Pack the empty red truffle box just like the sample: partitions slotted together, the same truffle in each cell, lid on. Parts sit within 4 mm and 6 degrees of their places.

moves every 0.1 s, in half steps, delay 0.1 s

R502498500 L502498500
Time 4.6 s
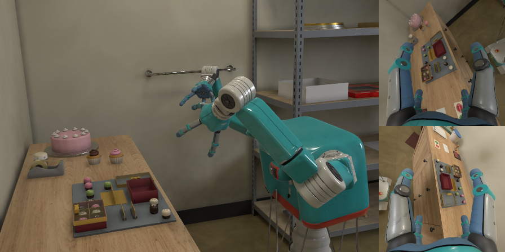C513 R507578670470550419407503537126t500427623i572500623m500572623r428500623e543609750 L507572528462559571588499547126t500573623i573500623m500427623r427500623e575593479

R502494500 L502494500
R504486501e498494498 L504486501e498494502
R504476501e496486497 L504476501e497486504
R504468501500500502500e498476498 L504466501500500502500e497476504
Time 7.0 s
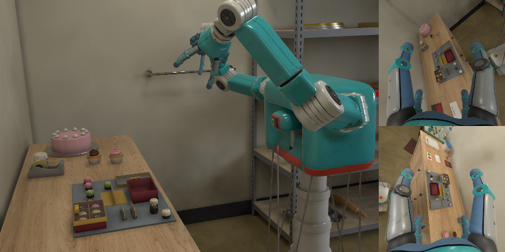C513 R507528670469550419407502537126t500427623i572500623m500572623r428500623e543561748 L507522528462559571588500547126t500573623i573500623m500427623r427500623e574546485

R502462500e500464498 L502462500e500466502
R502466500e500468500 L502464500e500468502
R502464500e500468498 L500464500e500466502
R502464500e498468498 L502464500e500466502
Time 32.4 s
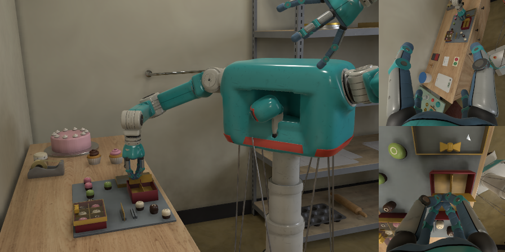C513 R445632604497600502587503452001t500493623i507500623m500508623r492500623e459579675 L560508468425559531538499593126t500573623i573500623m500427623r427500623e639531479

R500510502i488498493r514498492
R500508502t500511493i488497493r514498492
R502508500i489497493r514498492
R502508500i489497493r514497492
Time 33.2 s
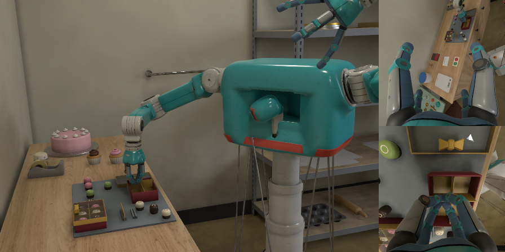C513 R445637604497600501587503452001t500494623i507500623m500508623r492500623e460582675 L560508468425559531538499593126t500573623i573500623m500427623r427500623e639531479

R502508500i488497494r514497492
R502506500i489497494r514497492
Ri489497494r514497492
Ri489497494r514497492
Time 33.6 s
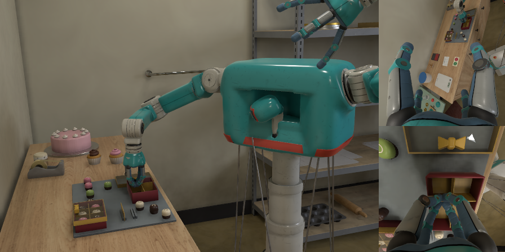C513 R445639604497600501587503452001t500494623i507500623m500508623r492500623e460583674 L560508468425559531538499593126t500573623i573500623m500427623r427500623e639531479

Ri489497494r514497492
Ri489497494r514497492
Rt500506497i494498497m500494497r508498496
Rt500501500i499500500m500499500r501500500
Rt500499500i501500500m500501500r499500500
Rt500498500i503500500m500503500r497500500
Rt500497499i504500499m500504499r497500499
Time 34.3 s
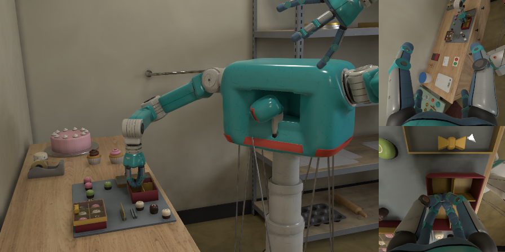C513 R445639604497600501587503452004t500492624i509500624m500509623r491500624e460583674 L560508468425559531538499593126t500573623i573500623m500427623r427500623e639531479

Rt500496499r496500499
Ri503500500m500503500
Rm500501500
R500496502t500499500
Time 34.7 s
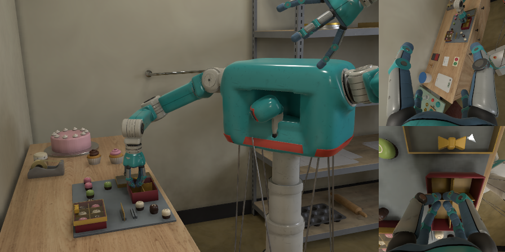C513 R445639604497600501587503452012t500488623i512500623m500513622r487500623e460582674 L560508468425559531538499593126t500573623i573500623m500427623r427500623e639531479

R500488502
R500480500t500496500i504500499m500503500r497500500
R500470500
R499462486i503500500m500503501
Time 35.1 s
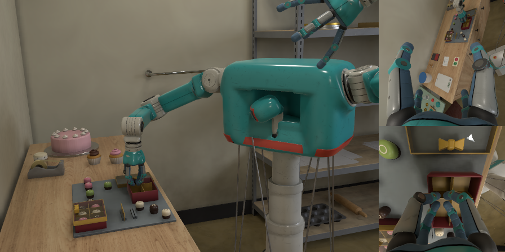C513 R445635604497600501587503452016t500485623i515500623m500514622r485500623e459581675 L560508468425559531538499593126t500573623i573500623m500427623r427500623e639531479

R495462460
R492470434500500498500
R488482415
R485490403498500498500
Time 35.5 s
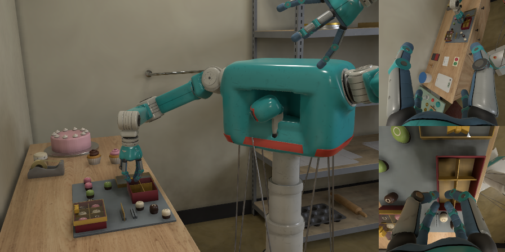C513 R443629591498600501587502452019t500484623i516500623m500516623r484500623e455583661 L560508468425559531538499593126t500573623i573500623m500427623r427500623e639531479

R485494401
R488494407500498498500
R488494413
R491498430498500500500
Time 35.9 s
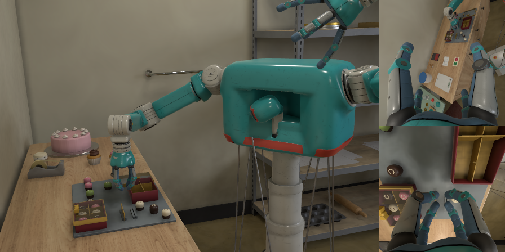C513 R439628570500600501588501452019t500484623i516500623m500516623r484500623e454584640 L560508468425559531538499593126t500573623i573500623m500427623r427500623e639531479

R495504452
R496504474
R499500490
hold
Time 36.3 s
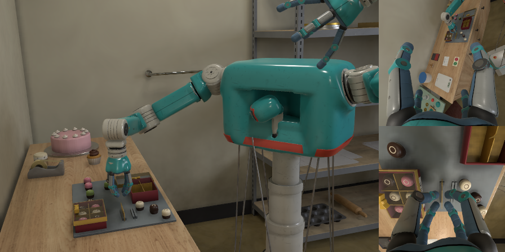C513 R438629563500600500588500452019t500484623i516500623m500516623r484500623e454584633 L560508468425559531538499593126t500573623i573500623m500427623r427500623e639531479

hold
hold
hold
R502508502
R502522502
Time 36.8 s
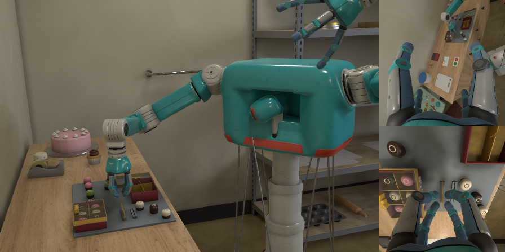C513 R439630563500600500588500452019t500484623i516500623m500516623r484500623e454585633 L560508468425559531538499593126t500573623i573500623m500427623r427500623e639531479

R502536502
R502540502t500504500i495500500m500495500r504500500e512524499
R502534502t500505500r505500500
R502524502i494500500m500494500
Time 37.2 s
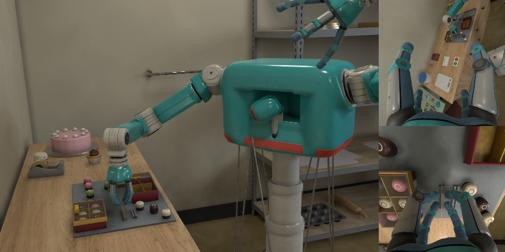C513 R439639563500600500588500452014t500486623i514500624m500514624r486500623e456589633 L560508468425559531538499593126t500573623i573500623m500427623r427500623e639531479

R500510502t500505500i494500499m500494499r505500500
Rt500505500i494500499m500494499r505500500
Ri494500500m500494500r505500500
Rt500499500i499500500m500497500r506500500
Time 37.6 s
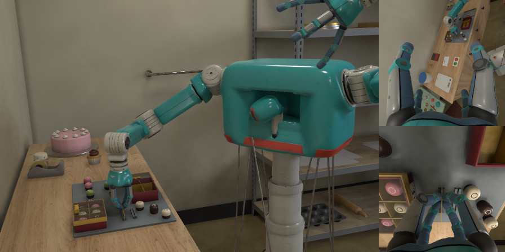C513 R439640563500600500588500452004t500491624i509500624m500509624r490500624e457590633 L560508468425559531538499593126t500573623i573500623m500427623r427500623e639531479

Rt500503498i495500497m500495497r505500497
Rt500507496i490500493m500490493r509500494
R500496502t500510495i486500491m500487491r513500491
R502480502
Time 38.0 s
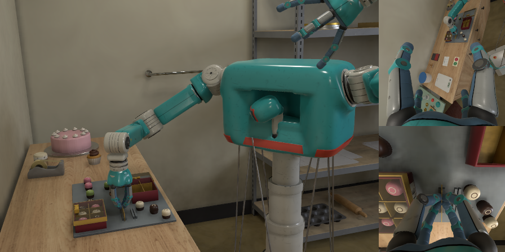C513 R439640563500600500588500452002t500492623i507500623m500507623r492500623e457590633 L560508468425559531538499593126t500573623i573500623m500427623r427500623e639531479

R502464500500498500500i488500493r512500493
R500458500500486498500t500507496
R500458502500472498500
R502462506500466500500
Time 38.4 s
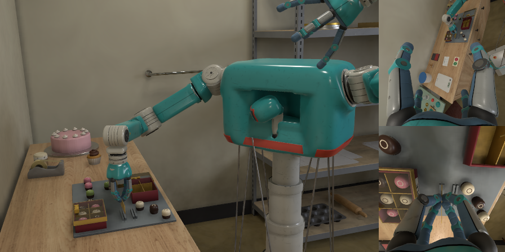C513 R439632563500600500592500461001t500492622i507500622m500507622r492500623e455586633 L560508468425559531538499593126t500573623i573500623m500427623r427500623e639531479

R505464512500464500500
R507466518500462500500
R505468522500462500500
R508476528500462498500
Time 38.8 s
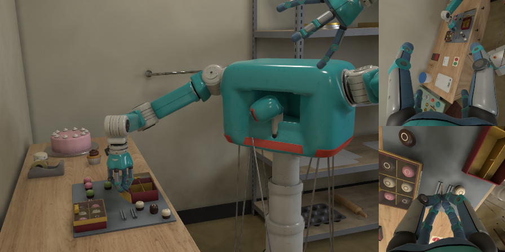C513 R440626566500600500599500489001t500492622i507500622m500507622r492500623e452582637 L560508468425559531538499593126t500573623i573500623m500427623r427500623e639531479

R510484533500462498500
R510492535500462500500
R510496535500462500500
R510496535500462500500
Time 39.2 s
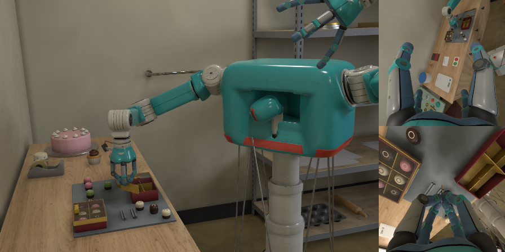C513 R442624574500600500598500518001t500492622i507500622m500507622r492500623e451579644 L560508468425559531538499593126t500573623i573500623m500427623r427500623e639531479

R513498537500462498500
R511498537500462498500
R510498535500462500500
R510496535500462500500
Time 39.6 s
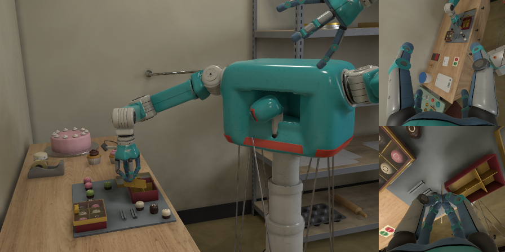C513 R444624581500600500588500547001t500492622i507500622m500507622r492500623e451576653 L560508468425559531538499593126t500573623i573500623m500427623r427500623e639531479

R510498535500462500500
R512500535500462500500
R512502535500464498500e506494536
R510508535500462498500
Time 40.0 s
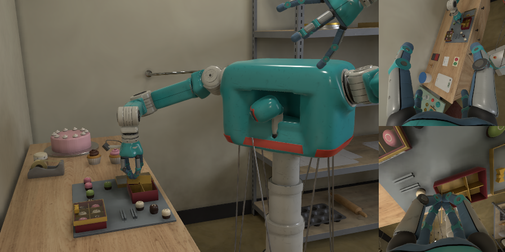C513 R447624589500600500571500570001t500492622i507500622m500507622r492500623e451574661 L560508468425559531538499593126t500573623i573500623m500427623r427500623e639531479

R508514532500462500500
R505520522500466500500
R505522512500470500500
R503514508500482500500
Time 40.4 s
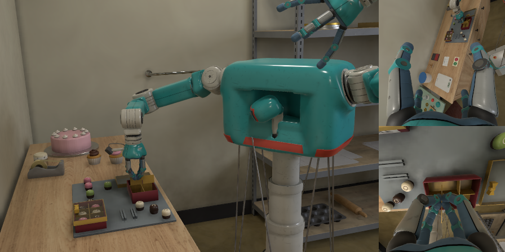C513 R448629594500600501550499586001t500492622i507500622m500507622r492500623e453573665 L560508468425559531538499593126t500573623i573500623m500427623r427500623e639531479

hold
hold
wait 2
R500498500498500502500
R500500500498500504500
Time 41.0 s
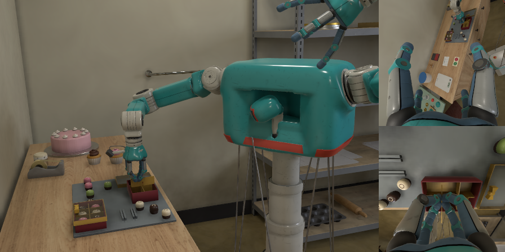C513 R448629594500600500548500588001t500492622i507500622m500507622r492500623e453573666 L560508468425559531538499593126t500573623i573500623m500427623r427500623e639531479

R500504502498500504500
R500508502
R502510502
R502510502
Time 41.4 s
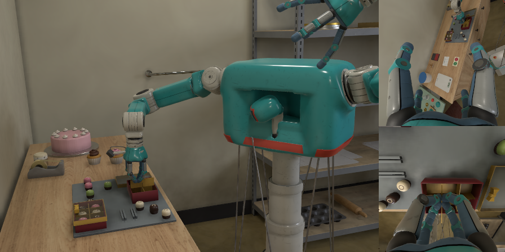C513 R448631594498600499548502588001t500492622i507500622m500507622r492500623e453574666 L560508468425559531538499593126t500573623i573500623m500427623r427500623e639531479

R500508502
R500508502
R502508500
R502508500m501488493
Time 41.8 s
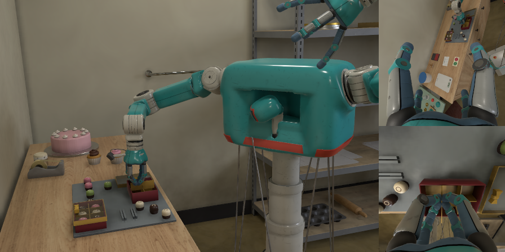C513 R448634594498600499548502588001t500492622i507500622m500507622r492500623e454575666 L560508468425559531538499593126t500573623i573500623m500427623r427500623e639531479

R502508500m501488493
R500510502m501488493
R500510502m501488493
R500508502m501488493r511500493
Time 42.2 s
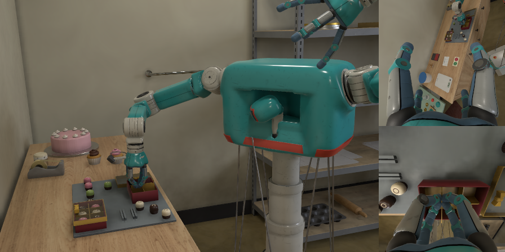C513 R448636594498600499548502588001t500492622i507500622m500507622r492500623e454576666 L560508468425559531538499593126t500573623i573500623m500427623r427500623e639531479

R500508502m501488493
R502508502m501488493
R502506500m501488493
Rm502488493
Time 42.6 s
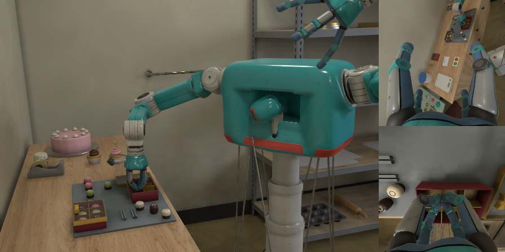C513 R448638594498600499548502588001t500492622i507500622m500507622r492500622e454577666 L560508468425559531538499593126t500573623i573500623m500427623r427500623e639531479

Rm502488493
Rm502488493
R500498502m502488493
Rt500504498i493500497m501493497r506500497
Rt500501500i499500500m500499500r501500500
Rt500499500i501500500m500501500r499500500
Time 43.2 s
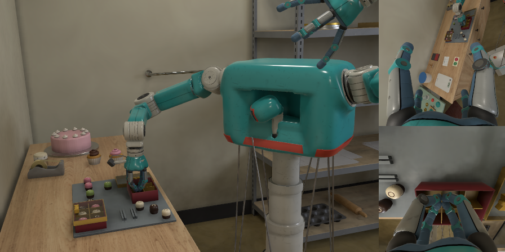C513 R448639594498600499548502588003t500492623i508500623m500508623r492500623e454577666 L560508468425559531538499593126t500573623i573500623m500427623r427500623e639531479

Rt500497500i502500500m500502500r498500500
Rt500497499i503500499m500503499r497500499
hold
hold
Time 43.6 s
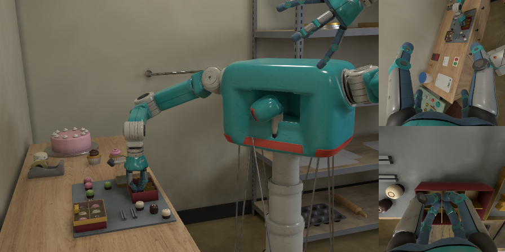C513 R448639594498600499548502588008t500489622i510500622m500510623r489500622e454577666 L560508468425559531538499593126t500573623i573500623m500427623r427500623e639531479

Rm500502500
R502494500t500499501i501500501r499500501
R502488500i501500501
R502478500t500491501i509500501m500509501r491500501
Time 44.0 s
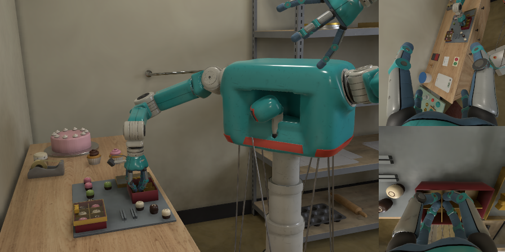C513 R448638594498600499548502588011t500488623i512500623m500512622r487500623e454577666 L560508468425559531538499593126t500573623i573500623m500427623r427500623e639531479

R502468498500498500500t500489500i512500500m500512500r489500500
R503466480500492500500t500490500
R510472445500482498500m500507500
R517482419502476498500
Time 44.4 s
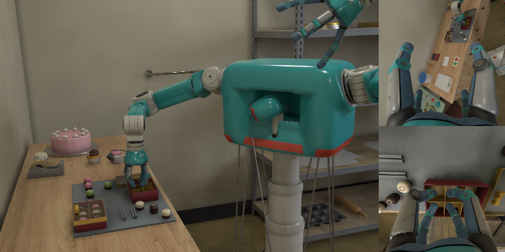C513 R449632588499600499542502591032t500477623i523500623m500523623r478500623e452576661 L560508468425559531538499593126t500573623i573500623m500427623r427500623e639531479

R518490409502474498500
R517496421502476498500
R514502445500482500500
R508504469500490500500
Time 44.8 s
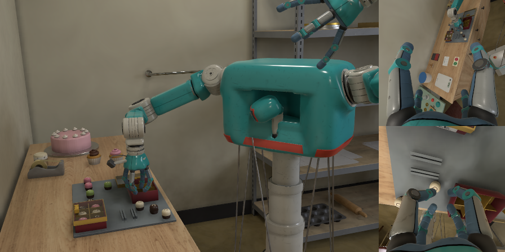C513 R453631571500600500526500597034t500476623i524500623m500524623r477500623e452580643 L560508468425559531538499593126t500573623i573500623m500427623r427500623e639531479

R503502488500496500500
hold
hold
hold
hold
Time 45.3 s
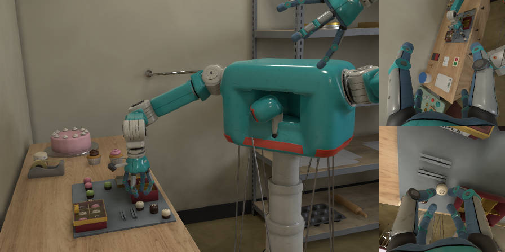C513 R453632570500600500524500597034t500476623i524500623m500524623r477500623e452581641 L560508468425559531538499593126t500573623i573500623m500427623r427500623e639531479

R500510502
R500524502
R502536502
R502542502498500500500t500504500i496500500m500497500r504500500
